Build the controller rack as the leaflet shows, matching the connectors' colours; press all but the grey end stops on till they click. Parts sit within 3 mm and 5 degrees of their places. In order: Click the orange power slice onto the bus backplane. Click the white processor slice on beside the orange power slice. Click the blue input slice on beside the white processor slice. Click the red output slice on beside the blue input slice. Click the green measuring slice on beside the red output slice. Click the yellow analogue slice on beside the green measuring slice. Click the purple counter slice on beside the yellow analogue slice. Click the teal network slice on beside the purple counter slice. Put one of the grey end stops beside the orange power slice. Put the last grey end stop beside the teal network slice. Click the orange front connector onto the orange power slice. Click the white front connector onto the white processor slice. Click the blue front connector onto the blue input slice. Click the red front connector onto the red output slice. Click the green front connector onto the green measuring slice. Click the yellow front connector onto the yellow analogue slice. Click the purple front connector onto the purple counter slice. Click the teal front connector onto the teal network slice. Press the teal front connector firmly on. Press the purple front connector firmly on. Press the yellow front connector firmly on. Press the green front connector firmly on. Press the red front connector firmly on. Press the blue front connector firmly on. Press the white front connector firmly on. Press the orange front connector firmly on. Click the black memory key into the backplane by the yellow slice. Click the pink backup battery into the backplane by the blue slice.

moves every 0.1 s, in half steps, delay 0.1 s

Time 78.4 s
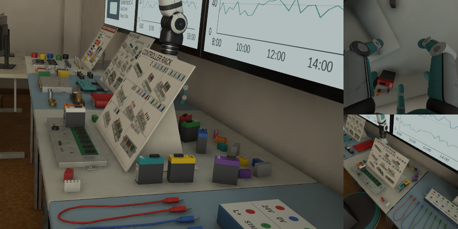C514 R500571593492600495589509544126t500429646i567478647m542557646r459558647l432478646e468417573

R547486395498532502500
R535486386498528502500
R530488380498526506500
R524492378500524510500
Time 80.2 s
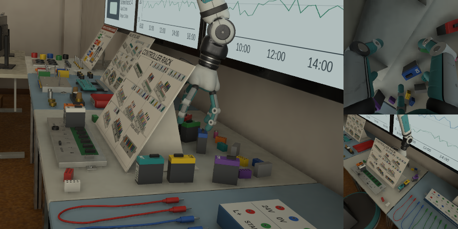C514 R519571536475597501597525496126t500429646i567478647m542557646r459558647l432478646e481423532

R494526504t500502500i499500500m499499500r501498500l502501500
R494532502500500498500t500504500i496501500m497496500r502496500l505502500
R498526500t500508501i490503501m494491501r506491501l510503501
R498518500t500503500i498500500m499498500r501498500l502501500
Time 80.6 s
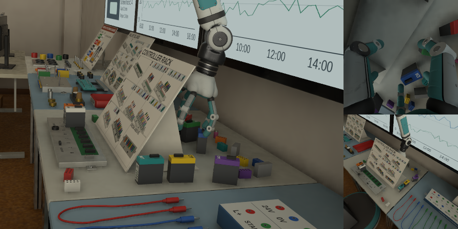C514 R518577537476597501597524496121t500431646i566479647m540555646r460555647l435479646e481427533

R498510500t500501500i496501500m497496500r503497500l504501500
Ri502499500m502503500r498503500l497499500
R498500498t500499500i502500500
Ri499500500m499499500r501499500l502501500
Rt500504500i495502500m496494500r504495500l506502500
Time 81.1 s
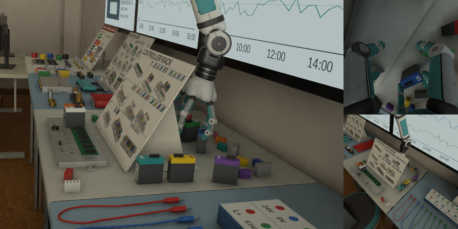C514 R518579537476597501597524496117t500433647i563480647m539554647r461554647l437479647e481430533

Rt500507500i491503500m493491500r506492500l510503500
Rt500510500i490503500m494492500r506491500l510503500
Rt500510500i496501500m500501500r499501500l504501500
Ri496501500l504501500
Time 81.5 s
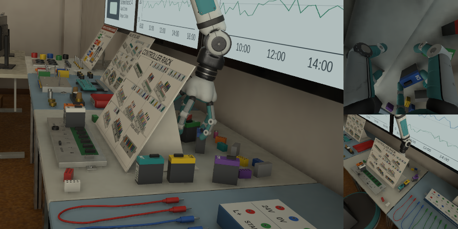C514 R518579537476597501597524496101t500441647i554482647m535546647r464547647l447483647e481430533

Rt500495500i497501499m496498499r504498499l503501499
Rt500499499i489504498m491489498r509489498l511504498
Rt500506499i482506496m486481496r515481496l518506496
Rt500513498i479507495m483480495r517480495l521507495
